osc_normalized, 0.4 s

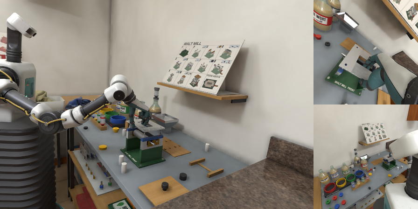R 673 -188 169, 3 1 -100, 87 48 3, 35, tips 14 22 124, 24 71 125, 7 72 125, -10 43 56, -22 42 51. Base. Camera 659 -1080 471, 10 97 -22, 99 -9 8

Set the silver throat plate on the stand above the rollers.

[0.003, -0.003, -0.043, 0.030, 0.016, 0.000, 0.59, 0.010, -0.001, 0.006, 0.000, 0.000, 0.000, 0.000, 0.000, 0.000, 0.000, 0.000, 0.000, 0.000, 0.000, 0.000, 0.000, 0.000, 0.000]
